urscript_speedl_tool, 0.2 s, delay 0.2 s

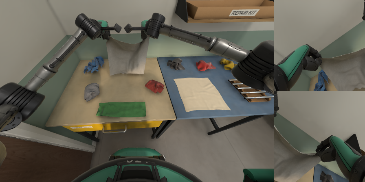R 41 240 581, -3 87 50, -6 -50 86, 0, tips 15 49 120, 22 55 125, 4 55 125, -13 50 122, -28 52 109. L -169 239 573, -2 87 50, 4 50 -87, 0, tips 15 -49 120, 21 -58 125, 4 -53 123, -12 -52 122, -28 -54 109. Base. Head 0 46. Camera 1299, 0 79 61, 100 0 0

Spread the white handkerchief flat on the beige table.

speedl(in_tool([0.003, 0.021, 0.011, 0.00, 0.00, 0.00]), a=5) # right
rq_move(255) # right
set_thumb([0.000, 0.000, 0.000]) # right
set_index([0.000, 0.000, 0.000]) # right
set_middle([0.000, 0.000, 0.000]) # right
set_ring([0.000, 0.000, 0.000]) # right
set_little([0.000, 0.000, 0.000]) # right
speedl(in_tool([0.001, -0.019, 0.011, -0.01, -0.02, 0.01]), a=5) # left
rq_move(255) # left
set_thumb([0.000, 0.000, 0.000]) # left
set_index([0.000, 0.000, 0.000]) # left
set_middle([0.000, 0.000, 0.000]) # left
set_ring([0.000, 0.000, 0.000]) # left
set_little([0.000, 0.000, 0.000]) # left
set_base([-0.029, 0.002, 0.01])
set_head([0.00, 0.00])
